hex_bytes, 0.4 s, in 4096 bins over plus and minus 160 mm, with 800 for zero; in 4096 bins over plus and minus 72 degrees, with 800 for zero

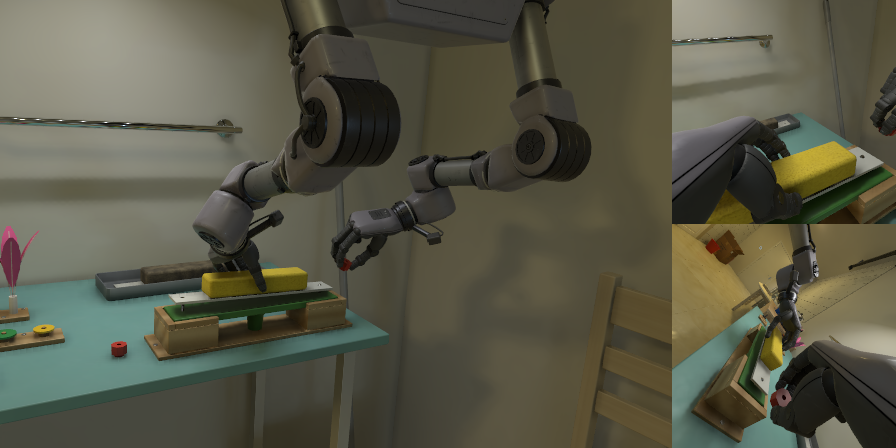R 44 308 1111, -47 87 16, -82 -37 -43, 18, tips 14 31 124, 22 64 125, 5 63 125, -12 43 56, -28 40 50. L -128 319 1005, 36 85 38, 47 19 -86, 43, tips 14 -18 124, 23 -76 125, 5 -74 125, -13 -72 121, -33 -71 110. Base. Camera 431, 1 20 98, 100 -7 0

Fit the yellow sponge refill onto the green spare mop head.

800800800800800800F928008008008008008008008008008008008008008008007DE80D82580480B7EFB6680C7FD8028008008008008008007F780D804800800800800800800
